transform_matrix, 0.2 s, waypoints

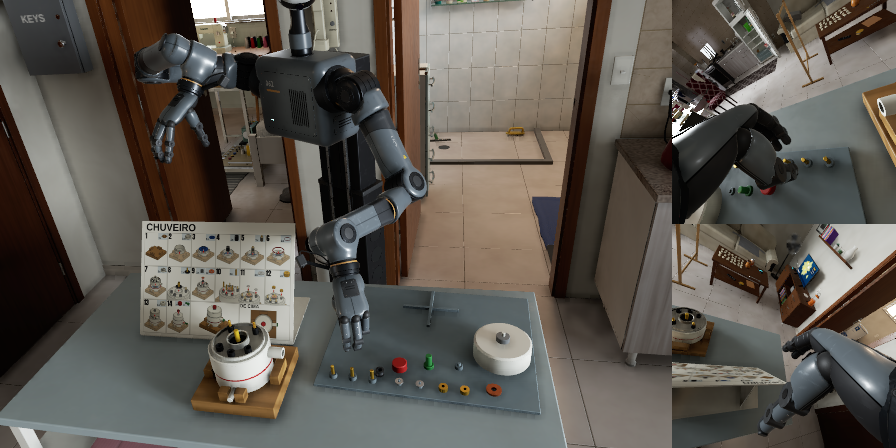R 505 24 1291, 0 0 -100, 100 0 0, 96, tips 17 -13 122, 29 106 123, 6 107 125, -18 107 121. L 516 533 957, 2 -2 -100, -56 -83 1, 30, tips 17 -23 123, 26 -70 124, 6 -70 124, -13 -40 66. Camera 1138 1142 1717, -63 -61 -48, -66 74 -8
right matrix: 0.000 1.000 -0.001 0.505 1.000 0.000 0.000 0.024 0.000 -0.001 -1.000 1.291; gripper: 0.096; thumb: 0.017 -0.013 0.122; index: 0.029 0.106 0.123; middle: 0.006 0.107 0.125; ring: -0.018 0.107 0.121
left matrix: 0.828 -0.561 0.017 0.516 -0.561 -0.828 -0.020 0.533 0.025 0.007 -1.000 0.957; gripper: 0.030; thumb: 0.017 -0.023 0.123; index: 0.026 -0.070 0.124; middle: 0.006 -0.070 0.124; ring: -0.013 -0.040 0.066

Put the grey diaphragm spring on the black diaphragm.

right matrix: -0.001 1.000 0.000 0.505 1.000 0.001 0.000 0.024 0.000 0.000 -1.000 1.291
left matrix: 0.904 -0.428 0.005 0.489 -0.428 -0.904 -0.002 0.562 0.005 0.000 -1.000 0.939
